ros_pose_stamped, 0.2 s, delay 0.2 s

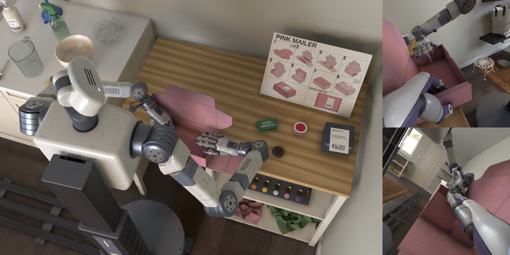R 305 -329 813, -1 57 -82, 11 81 57, 29, tips 53 105 74, 27 143 97, 4 154 102, -18 145 98, -38 121 88. L 329 -81 844, -37 2 -93, 12 99 -3, 9, tips 17 -38 122, 21 -62 125, 4 -63 124, -12 -70 121, -27 -64 109. Base. Camera -503 -559 2399, 49 19 -85, 26 -96 -7
right_pose: {position: {x: 0.3046, y: -0.3291, z: 0.8125}, orientation: {x: -0.052, y: -0.952, z: -0.300, w: 0.023}}
right_gripper: {position: 0.0288}
right_thumb: {thumb_x: 0.0530, thumb_y: 0.1046, thumb_z: 0.0745}
right_index: {index_x: 0.0266, index_y: 0.1434, index_z: 0.0971}
right_middle: {middle_x: 0.0043, middle_y: 0.1535, middle_z: 0.1018}
right_ring: {ring_x: -0.0175, ring_y: 0.1449, ring_z: 0.0978}
right_little: {little_x: -0.0379, little_y: 0.1209, little_z: 0.0880}
left_pose: {position: {x: 0.3292, y: -0.0814, z: 0.8437}, orientation: {x: -0.063, y: -0.980, z: 0.002, w: 0.188}}
left_gripper: {position: 0.0092}
left_thumb: {thumb_x: 0.0165, thumb_y: -0.0383, thumb_z: 0.1217}
left_index: {index_x: 0.0209, index_y: -0.0616, index_z: 0.1246}
left_middle: {middle_x: 0.0039, middle_y: -0.0634, middle_z: 0.1240}
left_ring: {ring_x: -0.0124, ring_y: -0.0702, ring_z: 0.1208}
left_little: {little_x: -0.0272, little_y: -0.0636, little_z: 0.1090}
base: {forward: 0.0000, left: 0.0000, turn_left: 0.000}

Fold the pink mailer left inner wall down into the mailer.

right_pose: {position: {x: 0.3049, y: -0.3292, z: 0.8075}, orientation: {x: -0.056, y: -0.952, z: -0.299, w: 0.035}}
right_gripper: {position: 0.0299}
right_thumb: {thumb_x: 0.0560, thumb_y: 0.1034, thumb_z: 0.0740}
right_middle: {middle_x: 0.0043, middle_y: 0.1537, middle_z: 0.1016}
right_little: {little_x: -0.0404, little_y: 0.1229, little_z: 0.0839}
left_pose: {position: {x: 0.3291, y: -0.0787, z: 0.8396}, orientation: {x: -0.061, y: -0.971, z: 0.008, w: 0.231}}
left_gripper: {position: 0.0000}
left_thumb: {thumb_x: 0.0158, thumb_y: -0.0522, thumb_z: 0.1164}
left_index: {index_x: 0.0203, index_y: -0.0499, index_z: 0.1204}
left_middle: {middle_x: 0.0038, middle_y: -0.0579, middle_z: 0.1228}
left_ring: {ring_x: -0.0124, ring_y: -0.0677, ring_z: 0.1208}
left_little: {little_x: -0.0272, little_y: -0.0603, little_z: 0.1090}
base: {forward: 0.0000, left: -0.0001, turn_left: 0.000}
